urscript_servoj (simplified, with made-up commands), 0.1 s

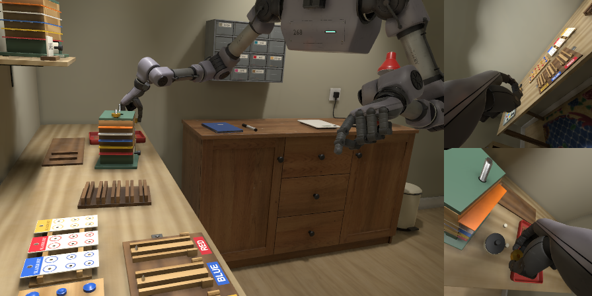R joints -6 49 92 23 -74 45, 388 -613 120, -27 -1 -96, 71 -67 -19, 20, tips 15 29 124, 22 64 125, 5 66 125, -12 43 56, -28 40 51. L joints -15 27 124 2 -48 3, 472 387 221, 43 30 -85, -90 25 -36, 0, tips 32 -78 94, 26 -110 121, 5 -40 64, -11 -38 59, -27 -36 54. Torso joints 613. Base. Camera 1123 659 396, -68 -69 -26, -72 69 5
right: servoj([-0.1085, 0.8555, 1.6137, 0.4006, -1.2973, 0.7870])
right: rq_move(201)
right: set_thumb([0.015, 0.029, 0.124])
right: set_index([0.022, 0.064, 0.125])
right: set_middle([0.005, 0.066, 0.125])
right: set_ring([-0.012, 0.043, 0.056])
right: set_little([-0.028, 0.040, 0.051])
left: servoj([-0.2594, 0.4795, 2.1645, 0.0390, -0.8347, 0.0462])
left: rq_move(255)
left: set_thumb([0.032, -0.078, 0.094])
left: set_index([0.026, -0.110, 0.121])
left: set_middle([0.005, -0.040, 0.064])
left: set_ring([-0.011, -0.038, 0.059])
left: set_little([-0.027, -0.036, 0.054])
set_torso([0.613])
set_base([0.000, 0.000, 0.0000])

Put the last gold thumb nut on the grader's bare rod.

right: servoj([-0.0950, 0.9022, 1.6380, 0.5054, -1.3122, 0.6328])
right: rq_move(240)
right: set_thumb([0.016, 0.042, 0.121])
right: set_index([0.022, 0.059, 0.124])
right: set_middle([0.005, 0.058, 0.122])
right: set_ring([-0.012, 0.042, 0.056])
right: set_little([-0.027, 0.040, 0.051])
left: servoj([-0.2588, 0.4781, 2.1644, 0.0386, -0.8350, 0.0452])
left: set_index([0.027, -0.110, 0.121])
left: set_middle([0.005, -0.040, 0.065])
set_base([0.000, 0.000, 0.0005])
